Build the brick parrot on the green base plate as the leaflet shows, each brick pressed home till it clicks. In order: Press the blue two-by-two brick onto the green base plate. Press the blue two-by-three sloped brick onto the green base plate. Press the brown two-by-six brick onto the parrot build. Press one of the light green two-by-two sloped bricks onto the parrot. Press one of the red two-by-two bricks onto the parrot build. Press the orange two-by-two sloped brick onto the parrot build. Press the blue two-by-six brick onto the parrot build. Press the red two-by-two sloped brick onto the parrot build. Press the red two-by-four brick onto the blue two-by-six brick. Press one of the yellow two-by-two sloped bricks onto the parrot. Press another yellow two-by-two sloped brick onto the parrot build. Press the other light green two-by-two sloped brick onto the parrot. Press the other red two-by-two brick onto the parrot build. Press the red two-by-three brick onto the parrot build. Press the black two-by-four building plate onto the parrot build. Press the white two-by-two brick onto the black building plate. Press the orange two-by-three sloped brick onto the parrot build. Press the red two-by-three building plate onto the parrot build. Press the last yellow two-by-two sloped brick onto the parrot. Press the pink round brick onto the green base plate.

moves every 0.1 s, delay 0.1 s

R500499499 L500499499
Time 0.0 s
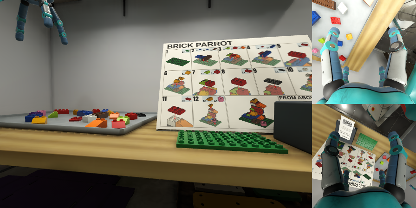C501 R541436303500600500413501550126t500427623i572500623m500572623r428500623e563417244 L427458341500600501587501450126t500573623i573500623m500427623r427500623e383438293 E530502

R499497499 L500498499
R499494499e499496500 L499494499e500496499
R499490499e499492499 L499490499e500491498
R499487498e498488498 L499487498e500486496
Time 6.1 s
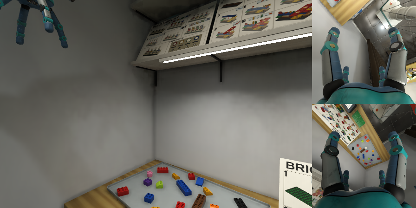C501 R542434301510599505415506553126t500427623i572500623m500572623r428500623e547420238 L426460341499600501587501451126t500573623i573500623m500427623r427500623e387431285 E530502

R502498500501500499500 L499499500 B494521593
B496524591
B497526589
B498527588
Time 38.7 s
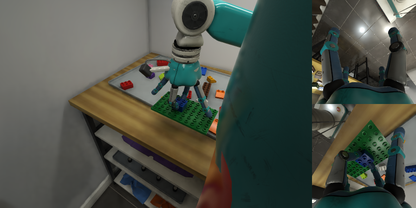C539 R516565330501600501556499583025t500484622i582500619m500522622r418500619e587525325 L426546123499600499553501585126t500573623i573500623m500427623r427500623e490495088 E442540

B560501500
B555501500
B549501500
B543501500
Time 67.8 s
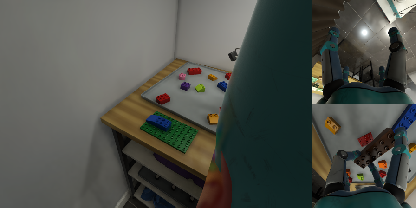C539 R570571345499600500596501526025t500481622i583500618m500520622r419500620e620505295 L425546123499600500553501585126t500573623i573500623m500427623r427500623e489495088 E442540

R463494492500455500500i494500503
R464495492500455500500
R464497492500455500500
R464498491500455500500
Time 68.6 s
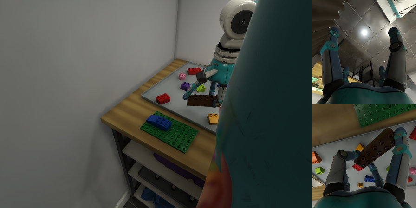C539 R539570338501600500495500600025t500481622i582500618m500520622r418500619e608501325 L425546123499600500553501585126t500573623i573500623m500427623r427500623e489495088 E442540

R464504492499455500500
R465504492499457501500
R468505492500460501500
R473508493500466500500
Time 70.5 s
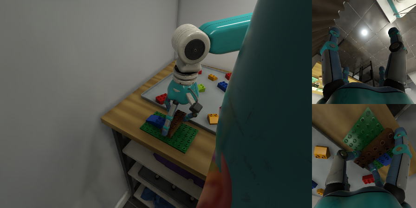C539 R518581333500600498418501557025t500481622i582500618m500520622r417500619e588509338 L426546123499600500553501585126t500573623i573500623m500427623r427500623e489495088 E442540

R502503500
R500505500499499500500
R499505500
R499504500
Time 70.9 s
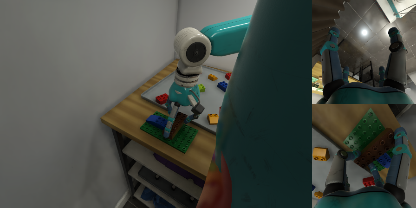C539 R519583333499600497417501556025t500481622i582500618m500520622r417500619e588510338 L426546123499600500553501585126t500573623i573500623m500427623r427500623e489495088 E442540

R499504501
R498504501
R498503501
R499502501
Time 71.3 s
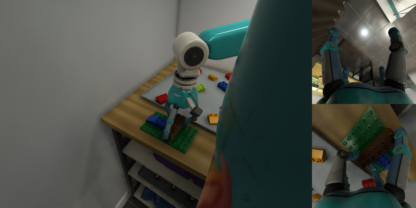C539 R518585333499600497417501556025t500481622i582500618m500520622r417500619e587511337 L426546123499600500553501585126t500573623i573500623m500427623r427500623e489495088 E442540

R500502501
R500502500
R500502500
R500502500m500466476
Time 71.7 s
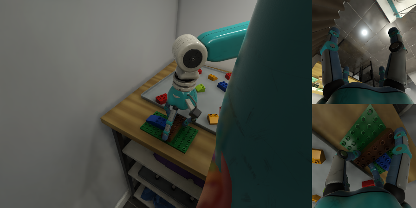C539 R518587333499600497417501556025t500481622i582500618m500520622r417500619e587512337 L426546123499600500553501585126t500573623i573500623m500427623r427500623e489495088 E442540

R500503500
R500504500
R500505500
R500507500
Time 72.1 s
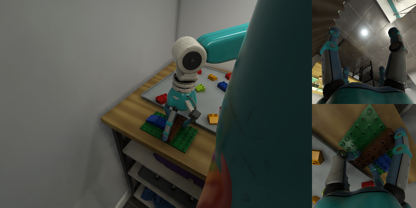C539 R518588333499600497417501556025t500481622i583500618m500519622r417500619e587513337 L425547123499600500553501585126t500573623i573500623m500427623r427500623e489495088 E442540

R500499500m500467477
Rt500523486m500468479
hold
hold
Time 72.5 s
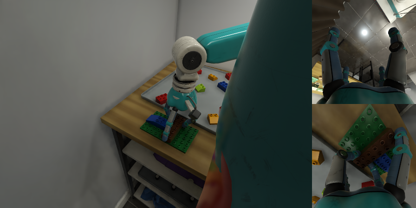C539 R518587333499600497417501556025t500481622i583500618m500519622r417500619e587512337 L426546123499600500553501585126t500573623i573500623m500427623r427500623e489495088 E442540

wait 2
R501499500t500519490i496500502m500473484
R501498500t500508497i498500501m500489495r499500500
R500497500t500499500i499500500m500501500
R500496500t500498500i499500500m500502500
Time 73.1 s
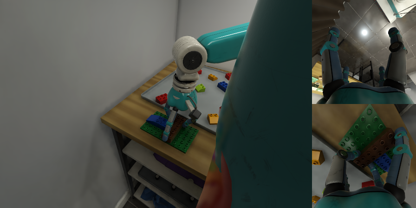C539 R518587333499600497417501556027t500480623i583500618m500521623r417500619e587512337 L426546123499600500553501585126t500573623i573500623m500427623r427500623e489495088 E442540

R500495500t500497500i500500501m500502500
R500495500i499500501m500502500r501500501
R500490499
R498485497t500499500i502500498r497500498
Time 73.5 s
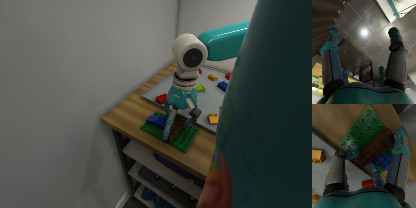C539 R518585333499600497417501556033t500477623i582500619m500523623r417500619e587511337 L426546123499600500553501585126t500573623i573500623m500427623r427500623e489495088 E442540

R494487491502501499500t500498500i509500494m500502500r493500495
R490492486t500498500i510500493r495500496
R490496486502501500500i508500494r491500493
R493498490502501500500t500499500i507500495m500501500r493500495
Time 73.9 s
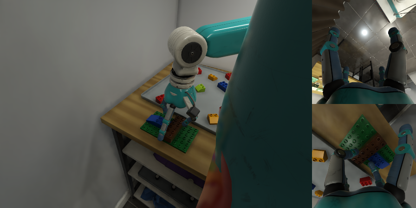C539 R514581328500600499418500557036t500475623i591500612m500525623r413500616e585513337 L426546123499600500553501585126t500573623i573500623m500427623r427500623e489495088 E442540

R497499495
hold
Ri501500499r496500496
Rr496500496
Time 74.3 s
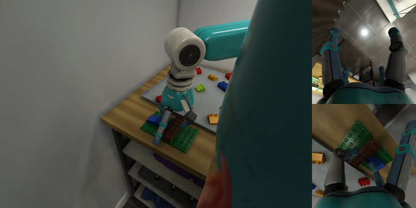C539 R514581327500600501418500557037t500475623i596500609m500525623r407500612e584515337 L426546123499600500553501585126t500573623i573500623m500427623r427500623e489495088 E442540

Rt500503500m500497500
Rt500504500m500496500
Rt500504500
Rt500504500m500496500
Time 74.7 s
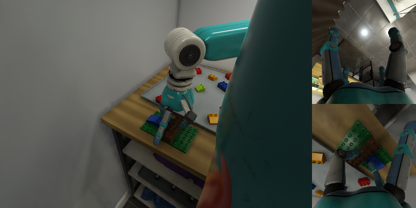C539 R514581327500600500418500557031t500478623i595500610m500522623r404500608e584515337 L426546123499600500553501585126t500573623i573500623m500427623r427500623e489495088 E442540

Rt500504500m500496500
Rt500504500m500496500
Rt500504500m500496500
Rt500504500m500496500
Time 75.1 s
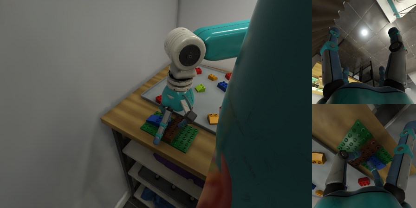C539 R514581327500600500418500557022t500483623i595500610m500518623r404500608e584515337 L426546123499600500553501585126t500573623i573500623m500427623r427500623e489495088 E442540

Rt500504500m500496500
Rt500504500m500495500
Rt500504500m500495500
Rt500504500m500495500
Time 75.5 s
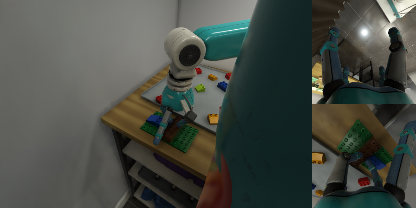C539 R514581327500600500418500557012t500488623i595500610m500513623r404500608e584515337 L426546123499600500553501585126t500573623i573500623m500427623r427500623e489495088 E442540

Rt500504500m500495500
Rt500505498i501500499m500492496r501500501
Rt500501500m500498500r500500501
Rt500507496m500489494r501500502
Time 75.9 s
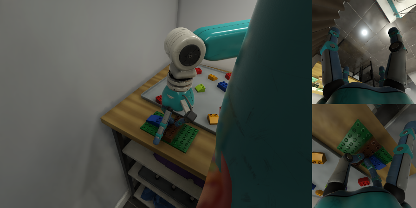C539 R514581327500600500418500557001t500493622i594500610m500507621r404500609e584515337 L426546123499600500553501585126t500573623i573500623m500427623r427500623e489495088 E442540

Rt500499501i502500498m500501502r499500500
R500502500t500504498i501500499m500494496r502500502
R500504500499499500500t500497502i502500498m500503502r500500499
R500505499t500498501i503500497
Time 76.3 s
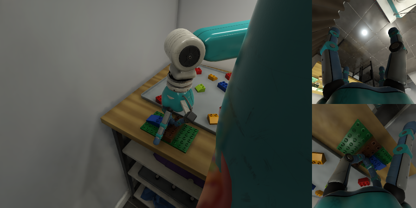C539 R514582327500600500418500557000t500494622i594500611m500505621r404500609e584515337 L426546123499600500553501585126t500573623i573500623m500427623r427500623e489495088 E442540

R500505500
Rm500502501r497500497
Rt500498502r497500497
Rm500503502
Rt500497503m500504502
R499504500t500496503
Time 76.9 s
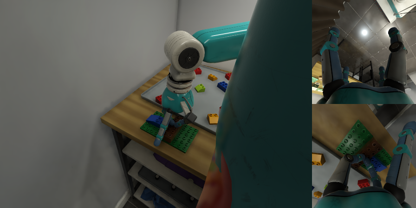C539 R514583327500600500417500556000t500494622i594500611m500507622r407500611e584515337 L425547123499600500553501585126t500573623i573500623m500427623r427500623e489495088 E442540

R499506500m500504502
R499509500t500495503m500504502
R499510501500501500500t500494503m500505502
R499512501
R498514501t500492504m500505503
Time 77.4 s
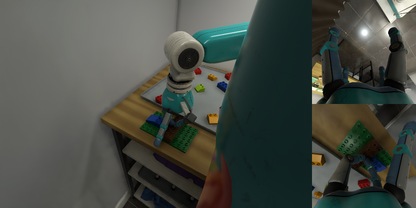C539 R514583327500600499418500557000t500495621i594500611m500507622r407500611e583516337 L425547123499600500553501585126t500573623i573500623m500427623r427500623e489495088 E442540

R499515501m500506503
R499516501t500491505
R499519501t500490506m500507504
R499500502t500492504i502500498m500504502
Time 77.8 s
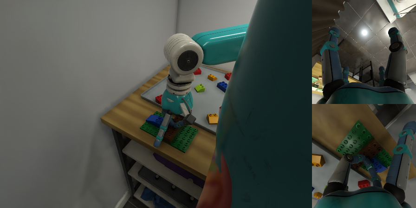C539 R514584328500600500418500557000t500495620i594500611m500506622r407500611e583516337 L425547123499600500553501585126t500573623i573500623m500427623r427500623e489495089 E442540

Rt500499501i501500499m500497498r498500498
R499502502500500500500t500506497i499500501m500489494r501500500
Rt500512494i496500503m500487493r503500503
R500499499i495500504m500490495r504500503
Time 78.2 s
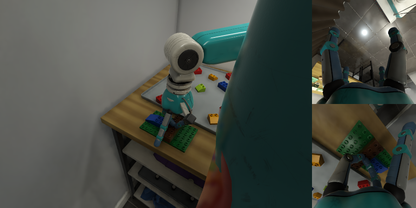C539 R514584327500600499418501557000t500494622i592500612m500503620r410500614e584516337 L425546123499600500553501585126t500573623i573500623m500427623r427500623e489495088 E442540

Rt500507496i495500504r504500503
R499498501t500498502i506500495m500505503r495500496
R500491500t500498501
R500483500i507500494m500505502r495500496
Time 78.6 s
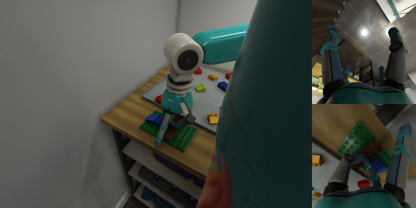C539 R514583327500600499418501557000t500493623i593500612m500506622r409500613e584515337 L426546123499600500553501585126t500573623i573500623m500427623r427500623e489495088 E442540

R501485500r496500497
R500492500r496500497
hold
hold
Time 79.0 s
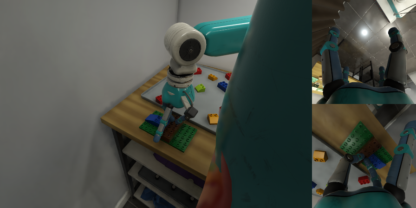C539 R514579327500600499418501557002t500492623i595500610m500508623r405500610e584514338 L426546123499600500553501585126t500573623i573500623m500427623r427500623e489495088 E442540

hold
R503492504500501500500t500492500m500508500
R507486511500504500500t500484500m500516500
R516485526501510499500t500480500m500520500
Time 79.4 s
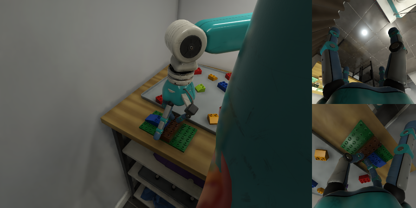C539 R515576330500600500419500559016t500485623i595500610m500514623r404500608e586511339 L426546123499600500553501585126t500573623i573500623m500427623r427500623e489495088 E442540

R524488541501516499500
R530489551501520499500
R532491555501521499500
R533495557502522499500
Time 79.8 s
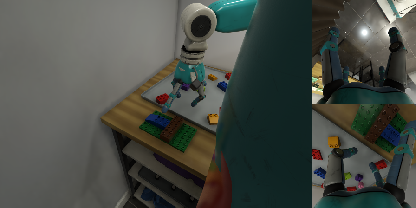C539 R527572350502600501438501579044t500471623i595500610m500529623r404500608e594498340 L426546123499600500553501585126t500573623i573500623m500427623r427500623e489495088 E442540

R532499556502521499500
R531503553501520498500
R528506548501519498500
R523506540501515499500
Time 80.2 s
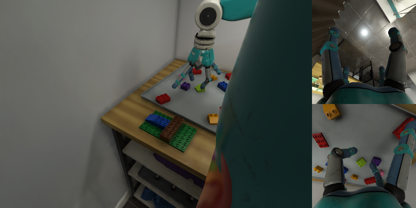C539 R540573373505600501465500594045t500471623i595500610m500529623r404500608e597494340 L425546123499600500553501585126t500573623i573500623m500427623r427500623e489495088 E442540

R518505532501512499500
R513503523501509499500
R509502515500506499500
R505500507
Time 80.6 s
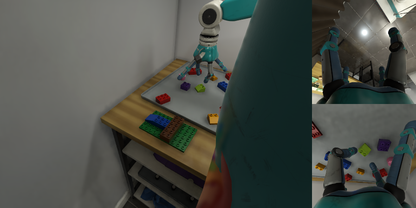C539 R546575383506600501478500598045t500471623i595500610m500529623r404500608e595496340 L425546123499600500553501585126t500573623i573500623m500427623r427500623e489495088 E442540

R502500502
hold
hold
R500507500
R500515500
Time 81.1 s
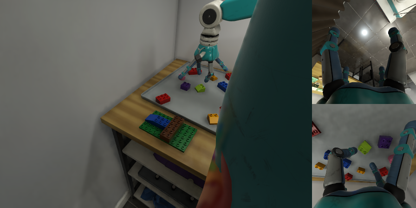C539 R547576384506600501478500598045t500471623i595500610m500529623r404500608e595497340 L426546123499600500553501585126t500573623i573500623m500427623r427500623e489495088 E442540

R500521499
R500523500501500500500
R500519500
R500513500
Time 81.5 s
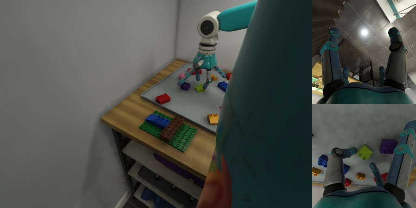C539 R547585384506600502478500598045t500471623i595500610m500529623r404500608e592503339 L426546123499600500553501585126t500573623i573500623m500427623r427500623e489495088 E442540

R500507500
hold
hold
hold
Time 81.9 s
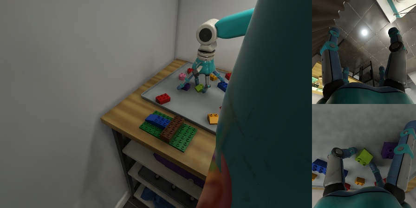C539 R547588384506600502478500598045t500471623i595500610m500529623r404500608e592504339 L426546123499600500553501585126t500573623i573500623m500427623r427500623e489495088 E442540

R500500500500501500500
R499502500
R499502499499500499500
hold
R500498500500500500500
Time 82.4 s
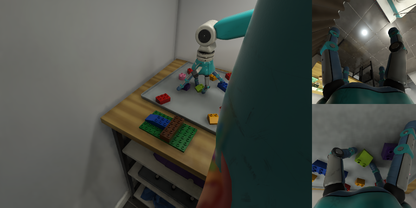C539 R546589384507600501479501598045t500471623i595500610m500529623r404500608e591505339 L426546123499600500553501585126t500573623i573500623m500427623r427500623e489495088 E442540

hold
R500499500t500504500m500496500
Rm500495500
Rt500504500m500495500
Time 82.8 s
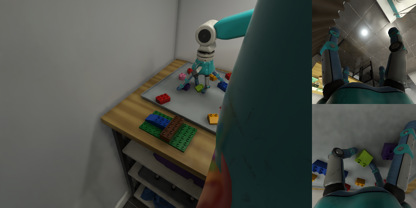C539 R546589384507600501479500598040t500473623i595500610m500527623r404500608e591505339 L425546123499600500553501585126t500573623i573500623m500427623r427500623e489495088 E442540

Rt500504500m500495500
Rt500504500m500495500
Rt500504500m500495500
Rt500504500m500495500
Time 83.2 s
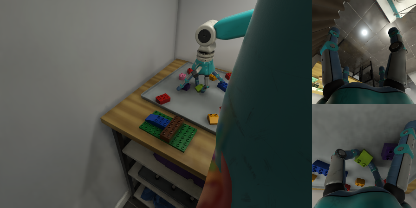C539 R546589384507600501479500598029t500478623i595500610m500521624r404500608e591505339 L425546123499600500553501585126t500573623i573500623m500427623r427500623e489495088 E442540

Rt500502500m500499500
Rt500508496i500500499m500486494r502500502
Rt500517491i498500502m500474485r505500504
R500497500t500524486i495500504m500466476
R500489500t500523486i494500504r505500504
R499478499500501500500i494500504r505500504
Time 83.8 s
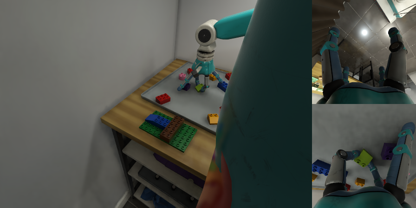C539 R546587384507600501479500598025t500480622i590500614m500519622r409500612e592504339 L426546123499600500553501585126t500573623i573500623m500427623r427500623e489495088 E442540

R494466492500504500500t500523486i494500504m500468478r505500504
R486459483500508500500i494500504r506500504
R473466469500514500500i494500503r506500504
R462478457499520500500i494500503r505500503
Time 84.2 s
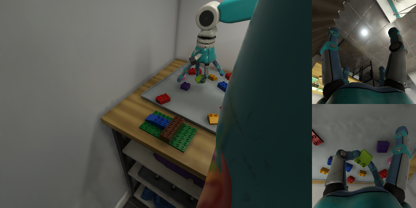C539 R540572377507600501491500600025t500480622i583500618m500519622r415500617e595497340 L425546123499600500553501585126t500573623i573500623m500427623r427500623e489495088 E442540

R457488452499523500500i495500503r505500503
R456493451499524500500i495500503r504500502
R456498451500525500500
R456503452500524500500i498500501r503500501
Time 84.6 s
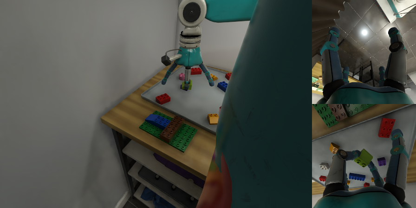C539 R521569355507600498526500597025t500480622i577500622m500519622r420500620e587507340 L425546123499600500553501585126t500573623i573500623m500427623r427500623e489495088 E442540

R459506455500522501500r503500501
R463508459500520501500r503500502
R471511467500516500500
R479513476500512500500
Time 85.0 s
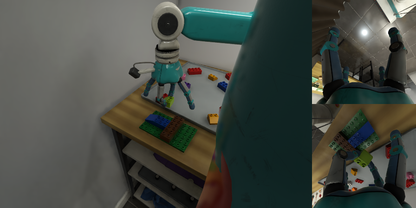C539 R506573338505600497552500585025t500480622i576500622m500519622r423500621e575522336 L426546123499600500553501585126t500573623i573500623m500427623r427500623e489495088 E442540

R489514488
R497512496500502501500r499500499
R500508500
hold
